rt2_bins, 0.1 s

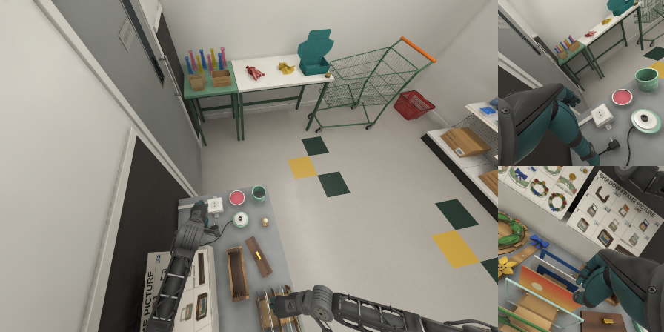R 52 -114 182, -4 5 -100, 2 100 5, 16, tips 15 32 124, 21 62 125, 4 63 125, -12 63 122. L 437 144 302, 0 0 -100, -100 0 0, 96, tips 15 12 123, 21 -106 124, 4 -106 125, -13 -107 122. Base. Camera 226 -12 1067, 50 -9 -86, -19 -98 0

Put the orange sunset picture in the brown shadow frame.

0 120 130 125 129 128 135 212 128 128 128 128 128 128 128 128 128 128 128 128 128 128 128 128 128 128 0 128 128 128 128 128 128 128 128 128 128 128 128 128 128 128
